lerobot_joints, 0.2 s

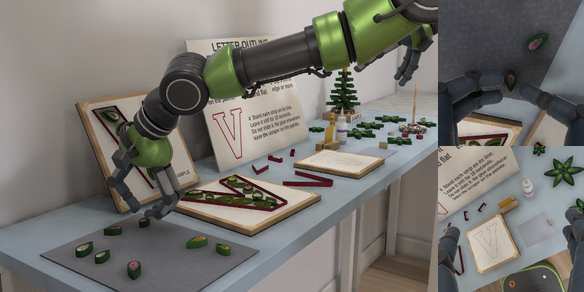R joints 13 -26 118 59 -63 66, 446 -188 205, 63 5 -78, -22 -95 -24, 126, tips 0 -75 146, 12 74 147, -12 74 147. L joints 35 6 67 -161 32 -27, 490 477 23, 7 3 -100, 94 34 7, 17, tips 0 18 130, 12 -17 131, -12 -16 131. Torso joints 799. Base. Camera -153 919 330, 70 -67 -24, -69 -72 -1
{"right_j1.pos": 12.5, "right_j2.pos": -25.8, "right_j3.pos": 117.8, "right_j4.pos": 59.3, "right_j5.pos": -63.2, "right_j6.pos": 66.3, "right_grip.pos": 100, "right_thumb_x.pos": 0.0, "right_thumb_y.pos": -74.9, "right_thumb_z.pos": 145.6, "right_index_x.pos": 11.5, "right_index_y.pos": 73.6, "right_index_z.pos": 146.7, "right_middle_x.pos": -11.5, "right_middle_y.pos": 73.6, "right_middle_z.pos": 146.7, "left_j1.pos": 34.6, "left_j2.pos": 6.4, "left_j3.pos": 67.4, "left_j4.pos": -160.8, "left_j5.pos": 31.9, "left_j6.pos": -27.1, "left_grip.pos": 14, "left_thumb_x.pos": 0.0, "left_thumb_y.pos": 17.8, "left_thumb_z.pos": 129.7, "left_index_x.pos": 11.5, "left_index_y.pos": -16.6, "left_index_z.pos": 130.9, "left_middle_x.pos": -11.5, "left_middle_y.pos": -16.0, "left_middle_z.pos": 131.1, "t1.pos": 798.9, "forward.pos": 0.0, "left.pos": 0.0, "turn_left.pos": 0.0}

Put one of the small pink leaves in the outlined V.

{"right_j1.pos": 12.5, "right_j2.pos": -25.8, "right_j3.pos": 117.9, "right_j4.pos": 59.4, "right_j5.pos": -63.2, "right_j6.pos": 66.3, "right_grip.pos": 100, "right_thumb_x.pos": 0.0, "right_thumb_y.pos": -74.8, "right_thumb_z.pos": 145.6, "right_index_x.pos": 11.5, "right_index_y.pos": 73.6, "right_index_z.pos": 146.8, "right_middle_x.pos": -11.5, "right_middle_y.pos": 73.6, "right_middle_z.pos": 146.8, "left_j1.pos": 34.5, "left_j2.pos": 7.1, "left_j3.pos": 64.5, "left_j4.pos": -159.7, "left_j5.pos": 29.7, "left_j6.pos": -28.3, "left_grip.pos": 14, "left_thumb_x.pos": 0.0, "left_thumb_y.pos": 17.1, "left_thumb_z.pos": 129.6, "left_index_x.pos": 11.5, "left_index_y.pos": -17.1, "left_index_z.pos": 131.0, "left_middle_x.pos": -11.5, "left_middle_y.pos": -15.5, "left_middle_z.pos": 131.0, "t1.pos": 798.9, "forward.pos": 0.0, "left.pos": -0.1, "turn_left.pos": 0.0}
